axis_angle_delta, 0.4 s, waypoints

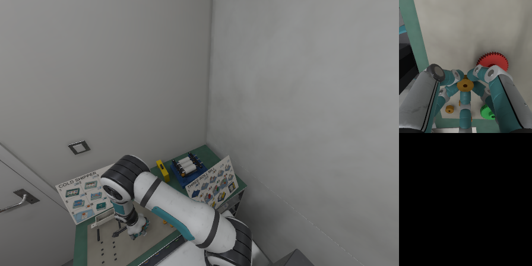R 448 268 86, -2 -7 -100, 59 -81 4, 19, tips 0 -18 145, 17 -6 146, 10 14 146, -10 14 146, -17 -5 146. Base. Camera 16 142 1033, 67 -44 -60, -55 -83 0

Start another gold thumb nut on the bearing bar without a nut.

position: 2.9 -9.5 10.2; rotation: -0.02 0.01 1.00 25.7; gripper: 0.4; thumb: 0.0 1.1 -0.6; index: -1.7 0.6 -1.1; middle: -1.0 -1.3 -0.9; ring: 1.2 -1.3 -1.0; little: 1.7 0.3 -1.0
base: 0.0 0.0 0.0
